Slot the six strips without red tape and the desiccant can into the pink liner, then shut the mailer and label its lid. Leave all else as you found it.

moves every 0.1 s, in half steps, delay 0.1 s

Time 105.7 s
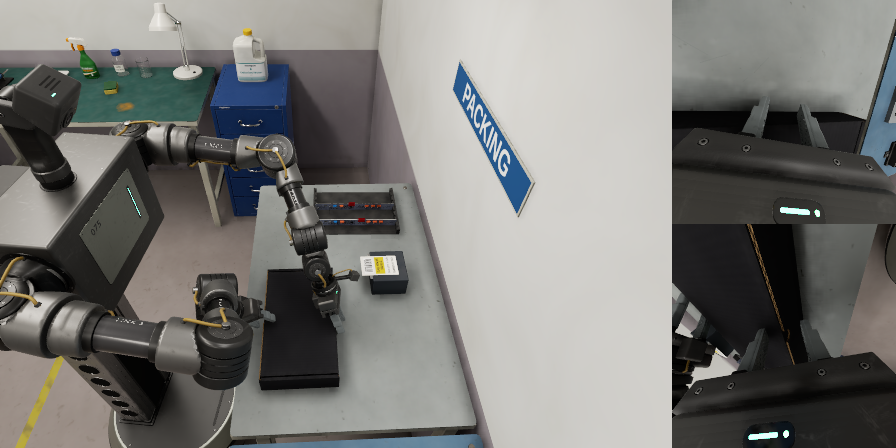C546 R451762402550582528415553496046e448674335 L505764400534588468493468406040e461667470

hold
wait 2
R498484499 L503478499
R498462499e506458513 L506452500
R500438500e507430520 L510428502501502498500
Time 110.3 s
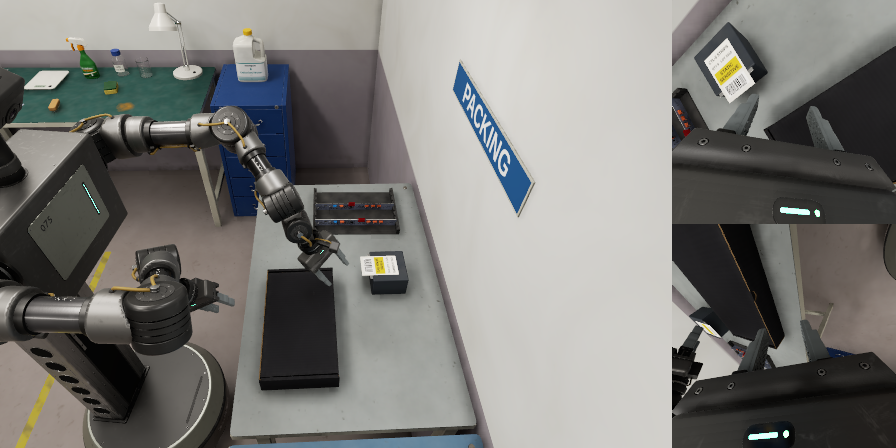C546 R424745405549582528415552496045e423657342 L502739429550586496435534432068e434650475

L513494533521522489500e499496519
L513492537524526488500e499496523
L513490537526528489500e499498525
L514492536526526489500e499504523
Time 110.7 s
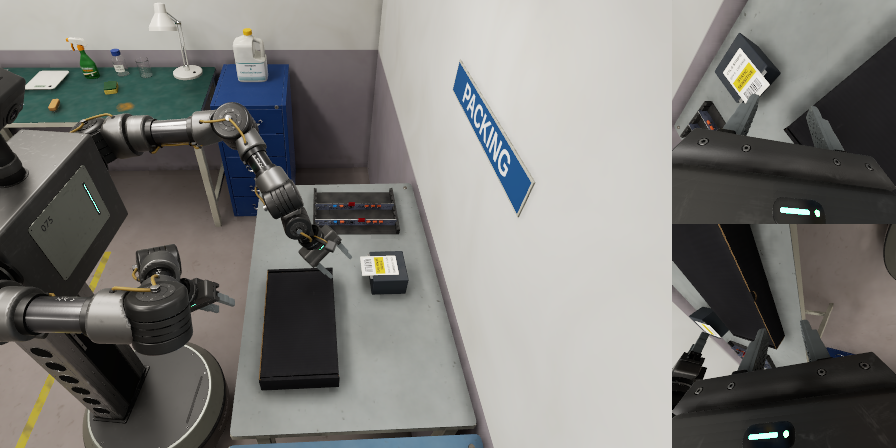C546 R425745405549582528415552496045e423656342 L505738435556583499429548449068e434649479

L520498536527526487500e500514526
L525506534524526488500e500518526
L532514534524526488500e500528526
L541522533524526488500e498534521
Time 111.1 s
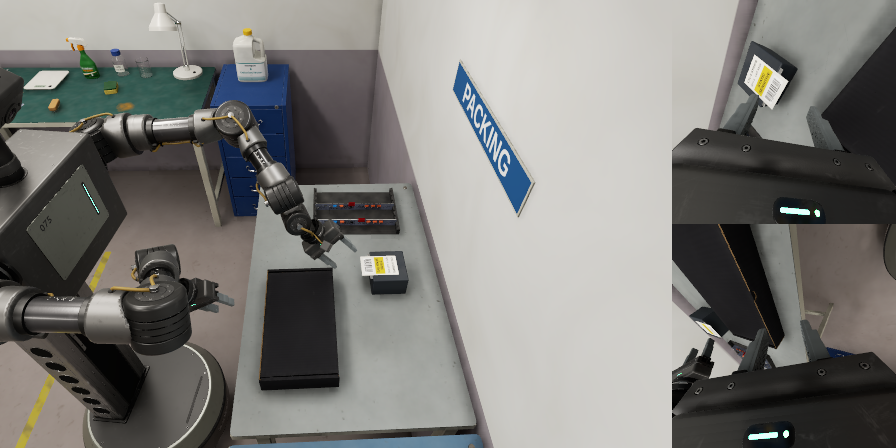C546 R425745405549582528415552496045e423657342 L509737443563577503426562473068e434651484

L546530531522524487500e504544512
L543530521514516491500e503542503
L534528511509510495500
L518516503
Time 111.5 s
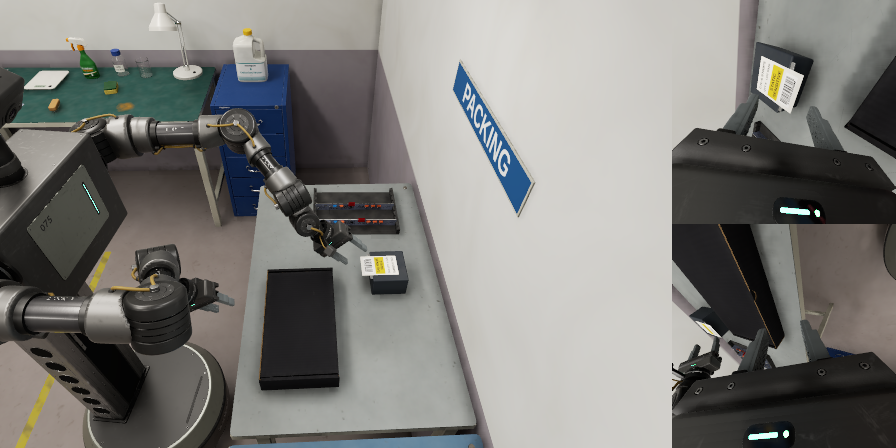C546 R425745405549582528415552496045e423657342 L518743449570572503429570495068e435660487

L506506500
hold
hold
hold
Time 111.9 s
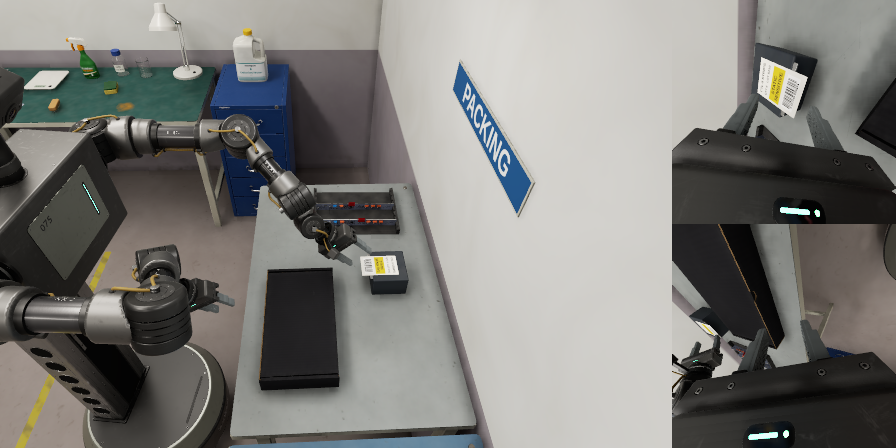C546 R425745405549582528415552496045e423657342 L520745449571571503429571497068e435662486

hold
L509510499
L519518501e500528489
L526526500e500544485
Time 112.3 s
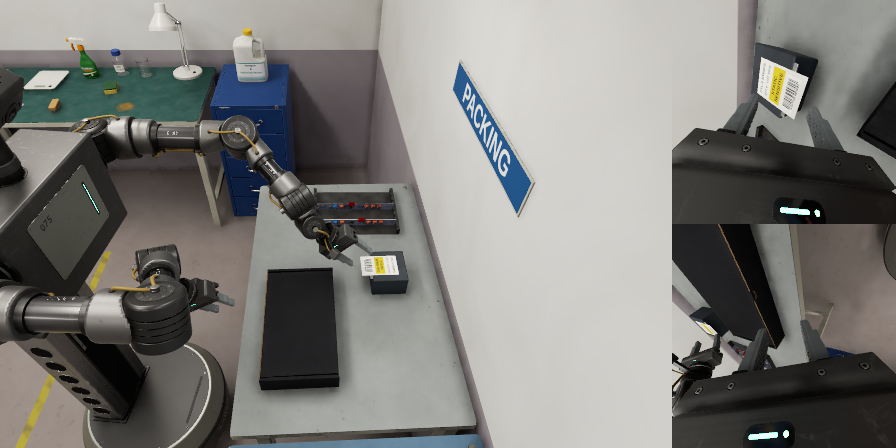C546 R425745405549582528415552496045e423657342 L521746449570571503429571497068e435663485

L530528501
L525528501499500497500
L521520502499500497472
hold
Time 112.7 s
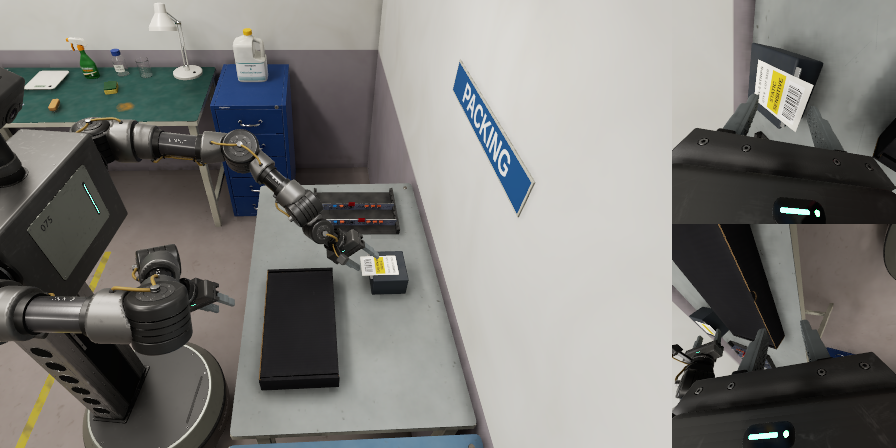C546 R425745405549582528415552496045e423657342 L527752449571570503430571497068e434671481

L500498500500500500460
L496494500500500500460
L496492500501498498460
L501492503501498498470
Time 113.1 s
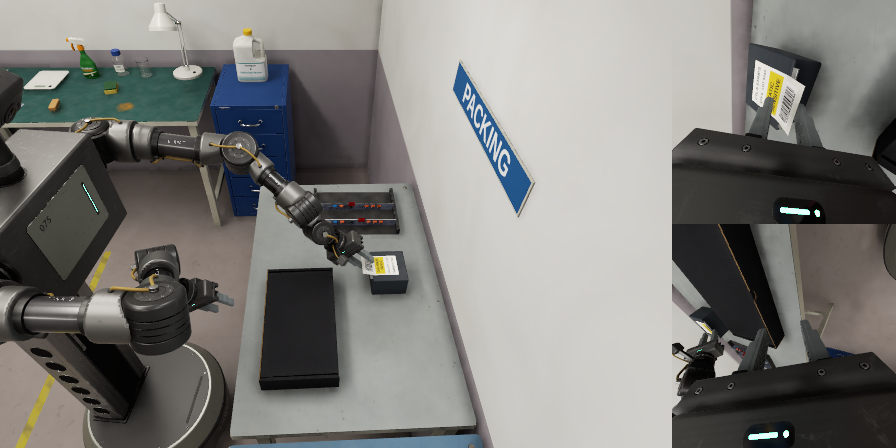C546 R424745405549582528415553496045e423657342 L526752449571571503429571497023e434672481

L502500501
L500502500
hold
hold
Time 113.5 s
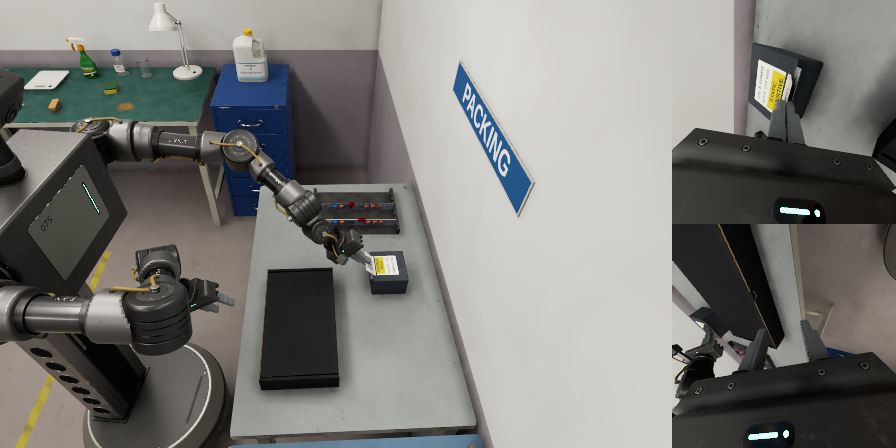C546 R425745405549582528415552496045e423657342 L526751449571570503430571497000e434671481

hold
hold
R507500498497494497500 L500480500
R514500497493486495500 L502458501
